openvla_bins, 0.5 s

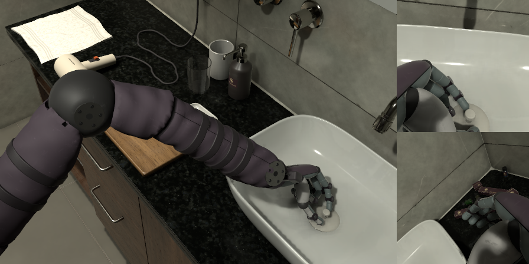R 315 231 662, 7 -24 97, 93 36 2, 114, tips 15 -24 137, 21 109 141, 4 109 141, -13 110 136, -28 111 118. L 276 178 1011, 51 82 26, -62 56 -55, 14, tips 15 -20 140, 15 -63 141, 7 -35 79, -9 -32 70, -22 -32 62. Camera 894, 0 -70 -72

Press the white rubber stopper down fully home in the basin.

128 128 128 128 128 128 255 128 128 128 128 128 128 128 128 128 128 128 128 128 128 128 121 124 112 128 128 128 30 128 128 128 128 128 128 128 128 128 128 128 128 128 128 128
